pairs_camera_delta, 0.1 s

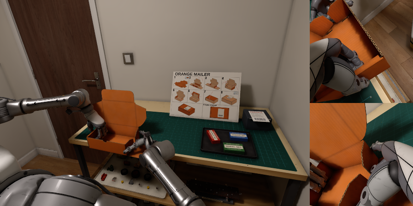R -124 201 889, -90 25 35, 27 -30 91, 99, tips 8 -20 128, 23 146 113, 6 43 69, -11 37 111. L -325 184 962, -19 85 49, -92 -32 22, 4, tips 18 -46 134, 24 -65 132, 7 -67 132, -11 -70 131. Base. Camera 1419, -7 -91 -41

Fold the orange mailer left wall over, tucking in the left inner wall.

R: position x=-1 y=+11 z=+4 rotation rx=-1.4 ry=+0.0 rz=+1.7 grip=-15 thumb thumb_x=+1 thumb_y=+6 thumb_z=+2 index index_x=+0 index_y=-1 index_z=+1 middle middle_x=+1 middle_y=+0 middle_z=+0 ring ring_x=+1 ring_y=-2 ring_z=-1 | L: position x=+4 y=+11 z=+4 rotation rx=-0.3 ry=+0.7 rz=-0.4 grip=-4 thumb thumb_x=+1 thumb_y=-9 thumb_z=-3 index index_x=+0 index_y=+3 index_z=+0 middle middle_x=+0 middle_y=+1 middle_z=+0 ring ring_x=+0 ring_y=+1 ring_z=+0 | base forward=+0 left=+0 turn_left=+0.0
